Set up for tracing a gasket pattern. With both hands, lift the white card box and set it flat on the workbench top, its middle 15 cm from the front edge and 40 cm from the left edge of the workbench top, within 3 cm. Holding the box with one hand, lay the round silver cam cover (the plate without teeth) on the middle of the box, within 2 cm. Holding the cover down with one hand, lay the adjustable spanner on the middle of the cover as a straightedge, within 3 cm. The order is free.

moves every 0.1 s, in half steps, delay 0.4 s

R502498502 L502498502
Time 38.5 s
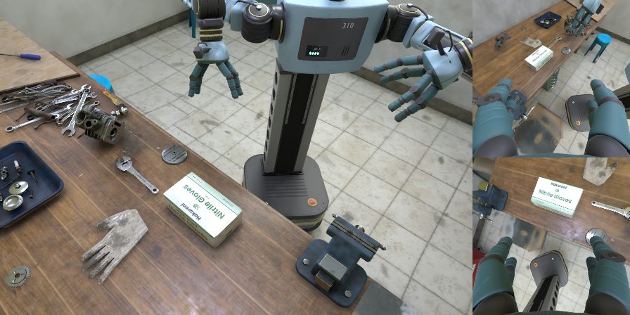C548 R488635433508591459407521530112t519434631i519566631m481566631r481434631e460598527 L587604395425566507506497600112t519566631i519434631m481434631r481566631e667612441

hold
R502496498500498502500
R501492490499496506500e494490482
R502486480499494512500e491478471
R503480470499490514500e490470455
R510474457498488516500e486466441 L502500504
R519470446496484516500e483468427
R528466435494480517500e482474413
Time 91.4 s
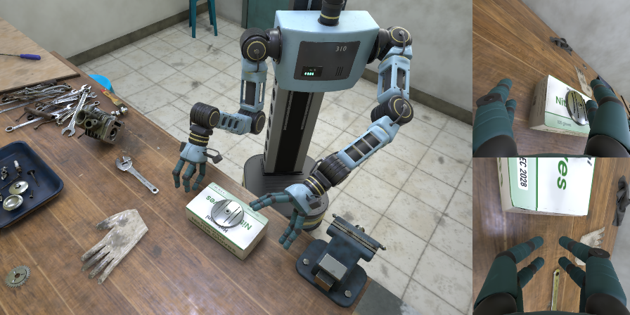C548 R467697398475579444454439435022t519481631i519519631m481519631r481481631e519699478 L527683357424540449437437546112t519566631i519434631m481435631r481566631e624656439

R477492508485542473500 L497500506497496492500
R477492508487542473500 L496500504497496492500
R475494508487542473500 L496500504497496490500
R477494508487542473500 L496500504497496490500
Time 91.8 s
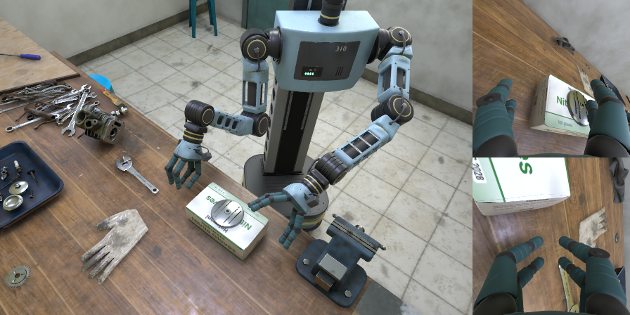C548 R462695399474578444430444455022t519481631i519519631m481519631r481481631e522697473 L526684357426542447434441545112t519566631i519434631m481435631r481566631e623655439

R477492508485544473500 L497500506495496490500
R477492508485544473500 L497500506495496490500
R477492508485542473500 L497502506497496490500
R477492508487542473500 L496502504497496490500
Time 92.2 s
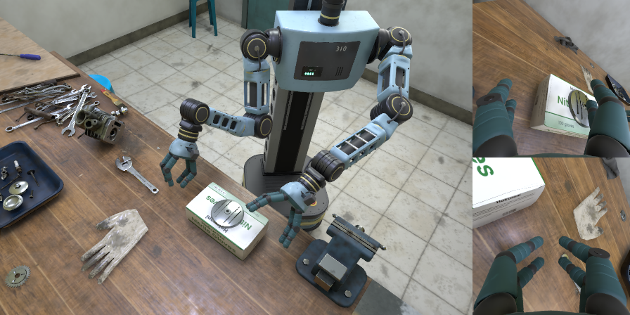C548 R457695401473578444414454477022t519481631i519519631m481519631r481481631e524695468 L525684358430544445430445545112t519566631i519434631m481435631r481566631e622654439

R475494508487542473500 L496500504497496492500
R475494508487542473500 L498500504497496492500
R477492508485542473500 L498500504497498494500
R477492508485542473500 L498500504497498494500
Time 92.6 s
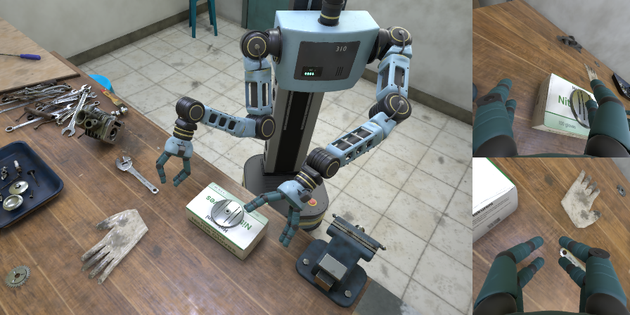C548 R453694402471578444406467502022t519481631i519519631m481519631r481481631e526693463 L525685358433547442426450544112t519566631i519434631m481435631r481566631e621653439

R477492508488540475500
R478492506488538477500 L501498506498498496500
R483494508490532481500 L501498506500498496500
R488494505493524485500 L500498504498498496500
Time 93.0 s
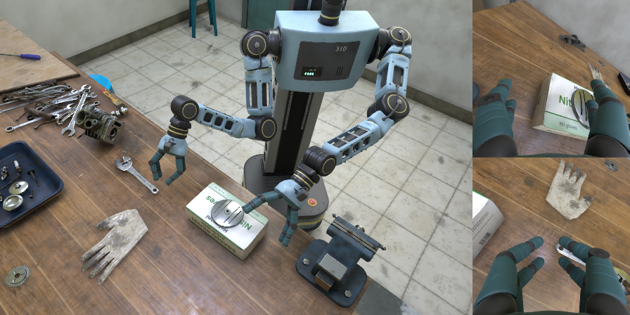C548 R449693403471578445405483526022t519481631i519519631m481519631r481481631e526689458 L524685358436549440423453544112t519566631i519434631m481435631r481566631e619652439

R492496505 L500498504
R496498502498508496500
R500498502
hold
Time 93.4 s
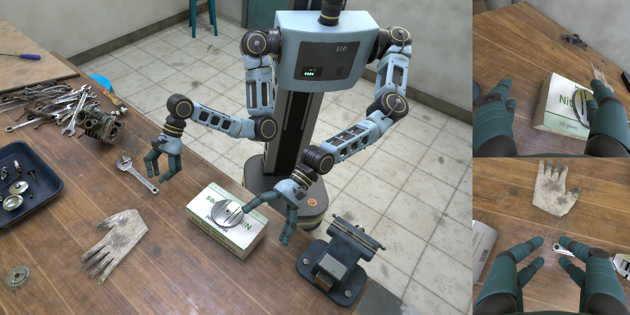C548 R446692403470579446411497545022t519481631i519519631m481519631r481481631e526686453 L524685358438550439422455543112t519566631i519434631m481435631r481566631e619652439

hold
R500518504
R498540504
R496558502
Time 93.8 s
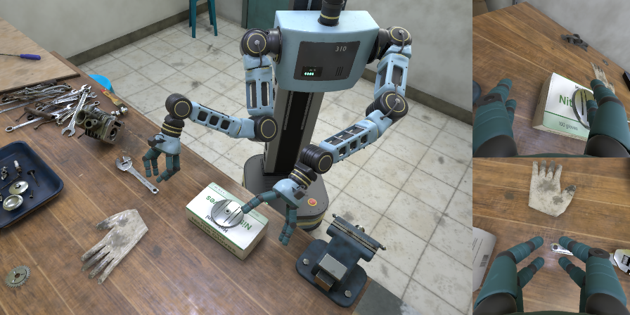C548 R445692404470579447413500550022t519481631i519519631m481519631r481481631e526685452 L524685358439550439421456543112t519566631i519434631m481435631r481566631e618652439

R492560499
R483544486
R471526473
R462510461
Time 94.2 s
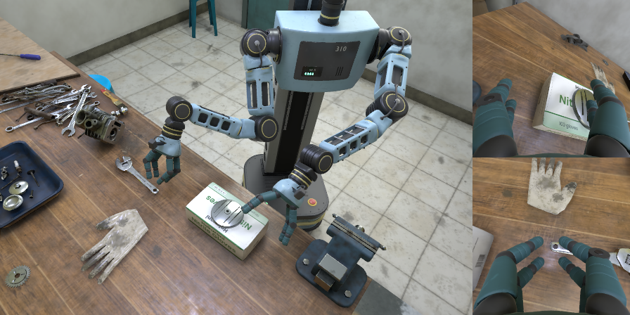C548 R444696404470579446413500550022t519481631i519519631m481519631r481481631e527686453 L524685358439550439421456543112t519566631i519434631m481435631r481566631e618652439

R456502456
R452502454 L500500502
R448500459
R444498465m500502501
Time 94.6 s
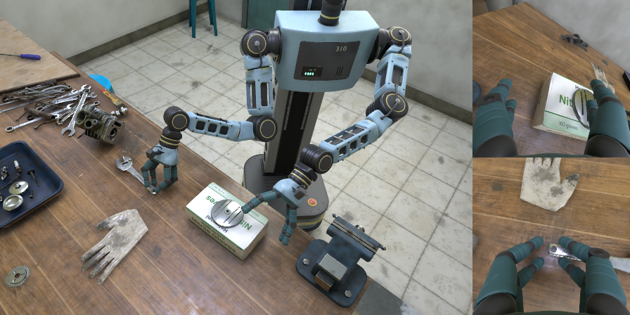C548 R441703401470579447413500550022t519481631i519519631m481518631r481481631e526687454 L524685359439550439421456543112t519566631i519434631m481435631r481566631e618652439

R443496471
R442496477
R438496482
R437496488
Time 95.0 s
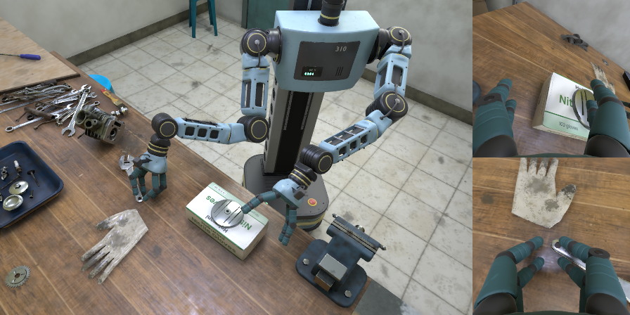C548 R433703394470579447413500550022t519481631i519519631m481518631r481481631e518685451 L523686358439550439421456543112t519566631i519434631m481435631r481566631e618652439

R437496494
R444496499
R450496503
R452496506
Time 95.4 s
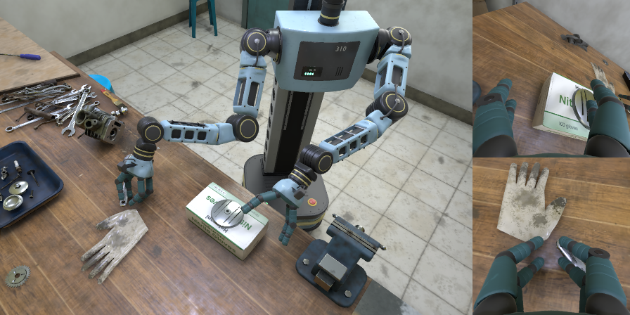C548 R423703390470579447413500550022t519481631i519519631m481519631r481481631e509681448 L524685358439550439421456543112t519566631i519434631m481435631r481566631e618652439

R455496508
R461490510
R471482509
R487466511496500502500
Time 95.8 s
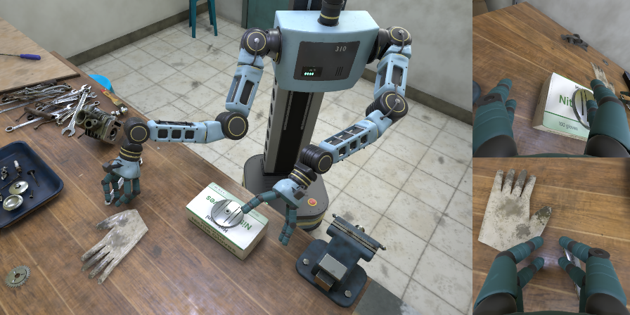C548 R414703389470579447413500550022t519481631i519519631m481519631r481481631e500678447 L523685358439550439421456543112t519566631i519434631m481435631r481566631e618652439

R501456516491500507500t500494500i500506500m500506500r500495500
R509462531481500512500t500493500i500507500m500507500r500493500
R513476551471500517500
R512490569466500519500
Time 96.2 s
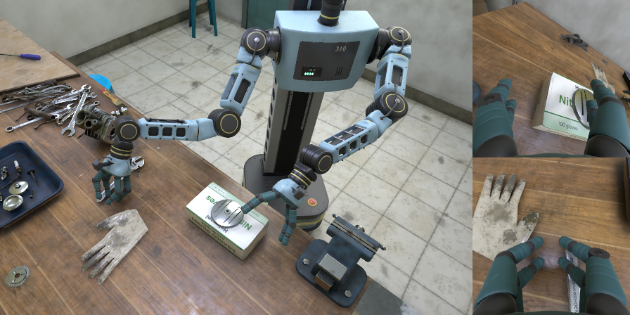C548 R408702390470579447413500550022t519481631i519519631m481519631r481481631e494675447 L523686358439550439421456543112t519566631i519434631m481435631r481566631e618652439

R511498579460500522500
R512502583458500524500
R512504583458500524500
R510504581460500524500
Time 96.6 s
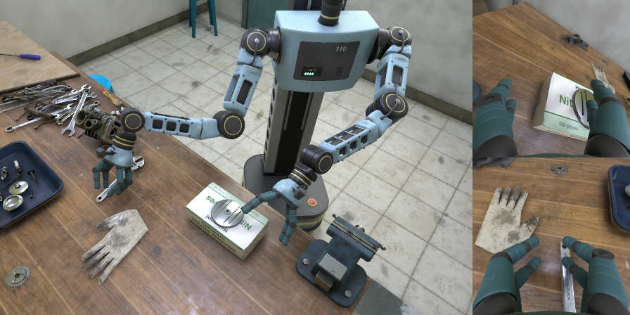C548 R409696395465570438413500550035t519474631i519525631m481525631r481475631e498678448 L524686358439550439421456543112t519566631i519434631m481435631r481566631e618652439

R509504577462502524500
R508504564468502519500
R507502550475502514500
R505500532
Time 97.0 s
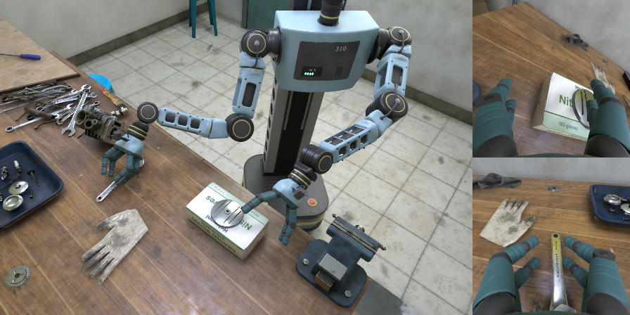C548 R410696406458552426413501549036t519474631i519526631m481526631r481474631e507686454 L524685358439550439421456543112t519566631i519434631m481435631r481566631e618652439

R501500516492500505500
hold
hold
R502498502
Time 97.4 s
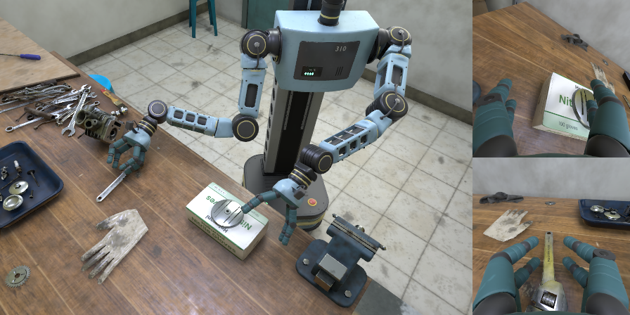C548 R411697417452531418413500550036t519474631i519526631m481526631r481474631e513691460 L524685359439550439421456543112t519566631i519434631m481435631r481566631e618652439

hold
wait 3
R504498502
hold
hold
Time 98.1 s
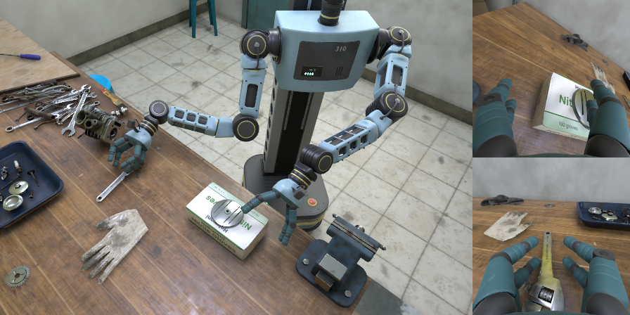C548 R411697418452529417413500550036t519474631i519526631m481526631r481474631e513692461 L524685358439550439421456543112t519566631i519434631m481435631r481566631e618652439

hold
R505506493
R511516487
R511524487
R507526491
R504524498
R502522502
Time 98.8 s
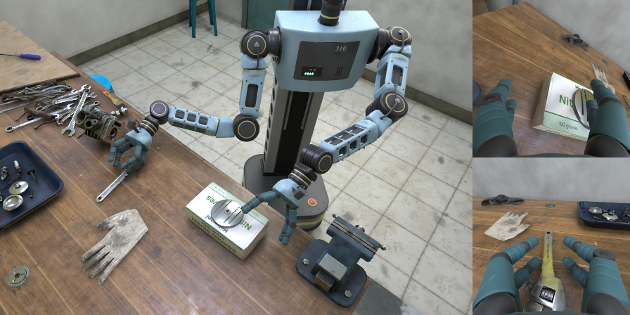C548 R412697417452529417413500550036t519474631i519526631m481526631r481474631e514692461 L524685359439550439421456543112t519566631i519434631m481435631r481566631e618652439

R502516502
hold
hold
hold
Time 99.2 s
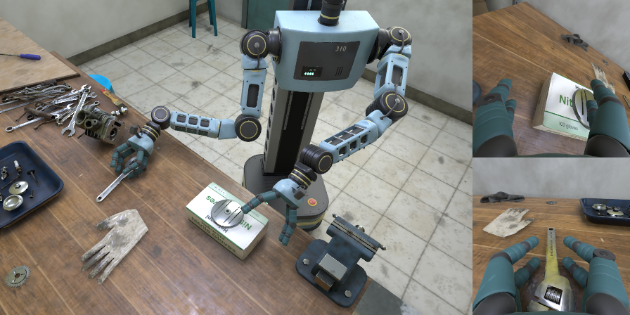C548 R413702416452529417413500550036t519474631i519526631m481526631r481474631e515692461 L524685358439550439421456543112t519566631i519434631m481435631r481566631e618652439

Rt500512500i500488500m500488500r500512500
Rt500504499i500496499m500494499r500505499
Rt500507498i500490498m500489497r500511498
Rt500510496i500485495m500484494r500515495
Rt500510497i500486496m500485495
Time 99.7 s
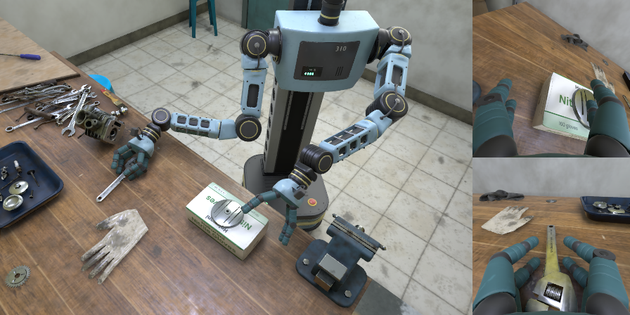C548 R413703416452529417413500550036t519474631i519526631m481526631r481474631e516692461 L524685359439550439421456543112t519566631i519434631m481435631r481566631e618652439

hold
Rt500502500i500496499
Ri500499500
hold
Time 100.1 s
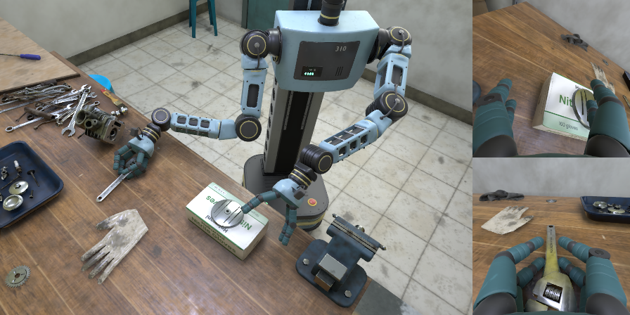C548 R413703416452529417413500550016t519484630i519515629m481517630r481483630e515692461 L524686358439550439421456543112t519566631i519434631m481435631r481566631e618652439

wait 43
Re498508516
Re495526551
Re488538587
Re480542610
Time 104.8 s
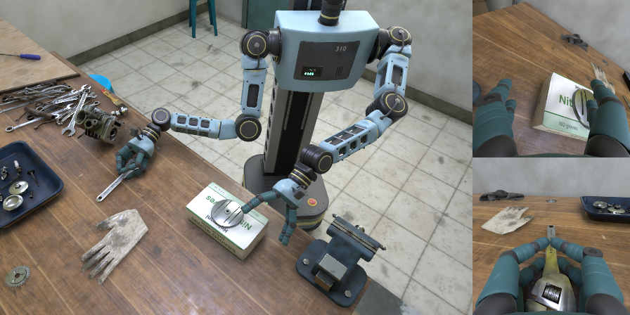C548 R413703416452529417413500550000t519490628i519506627m481517630r481483630e516692461 L524685359439550439421456543112t519566631i519434631m481435631r481566631e618652439

Re471536621
Re463526624
Re455514625
R504498502e449502623
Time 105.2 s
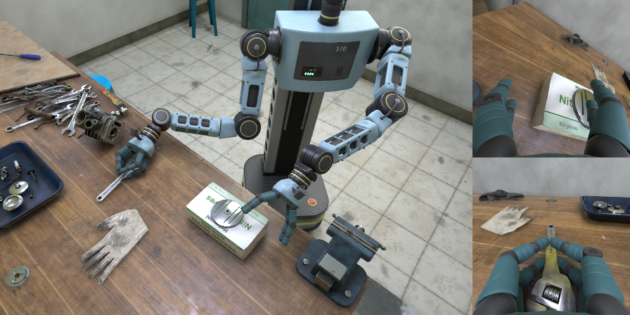C548 R413703416452529417414500550000t519490628i519506627m481516630r481483630e515695468 L524686358439550439421456543112t519566631i519434631m481435631r481566631e618652439

R504492502e453494601
R504480502e462492568
R506468501e475494534
R508460499
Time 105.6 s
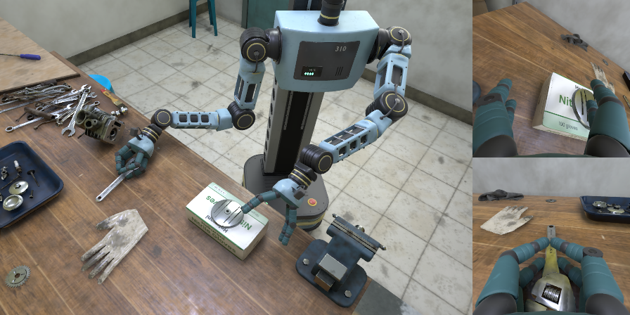C548 R412703416452530418414500550000t519490628i519506627m481516630r481483630e510700487 L523685359439550439421456543112t519566631i519434631m481435631r481566631e618652439

R514452497500496500500
R521442492500494500500
R529432489500492500500
R535422485498492500500
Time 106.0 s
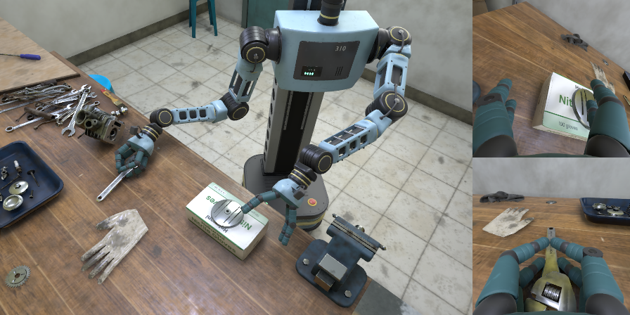C548 R413701416452529417414500550000t519490628i519506627m481516630r481483630e504700500 L523686359439550439421456543112t519566631i519434631m481435631r481566631e618652439

R542420480498490500500
R548422475500486500500
R559434468500482500500
R571444461500476500500
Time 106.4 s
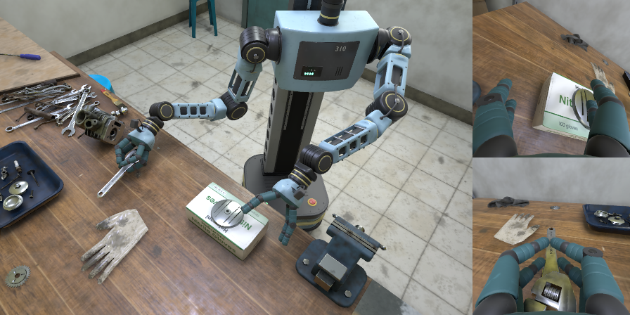C548 R416692414454530416412500548000t519490628i519506627m481516630r481483630e503699500 L523686358439550439421456543112t519566631i519434631m481435631r481566631e618652439

R582460452498472500500
R589474445498468500500
R595486441500466500500
R597492441500466500500
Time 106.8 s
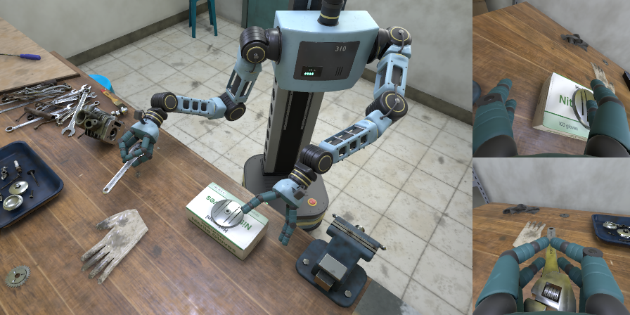C548 R423682410460530413409500542000t519490628i519506627m481516630r481483630e501699498 L523686358439550439421456543112t519566631i519434631m481435631r481566631e618652439

R599494441500466500500
R599496439500466500500
R599496439500464500500
R599496439498464500500
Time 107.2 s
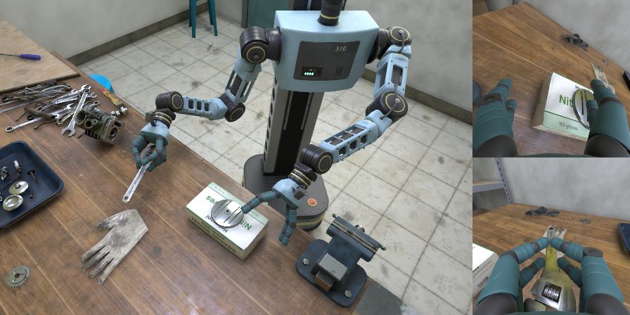C548 R438677400476529407403500525000t519490628i519506627m481516630r481483630e500699497 L523686358439550439421456543112t519566631i519434631m481435631r481566631e618652439

R597496439498464500500 L501504506
R597498439500464500500 L499514508
R597496439500464500500 L497524512502500500500
R597498439500466500500 L495530513
